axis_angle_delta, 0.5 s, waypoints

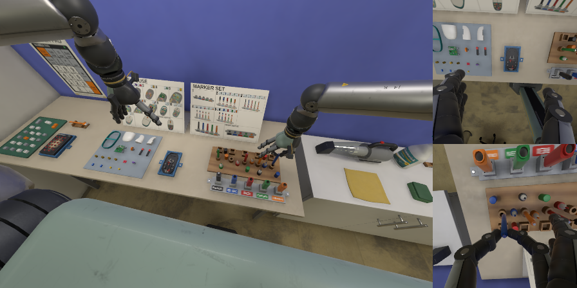R 526 -189 149, 0 0 -100, -4 100 0, 6, tips 0 -14 145, 23 79 144, 0 10 147, -23 84 143. L 447 378 329, 0 0 -100, 0 -100 0, 126, tips 0 76 145, 23 -74 147, 0 -74 147, -23 -74 147. Base. Camera 127 16 709, 57 12 -81, 21 -98 0

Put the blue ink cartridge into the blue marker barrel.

right position: -5.9 8.2 4.0; rotation: -0.48 0.87 0.09 0.3; gripper: 0.0; thumb: 0.0 0.9 -0.3; index: 0.0 -0.1 0.0; middle: 0.0 -1.3 -0.6; ring: 0.0 -0.4 0.1
left position: 0.0 0.1 0.0; rotation: -0.97 0.25 0.03 0.1
base: 0.0 0.0 0.0
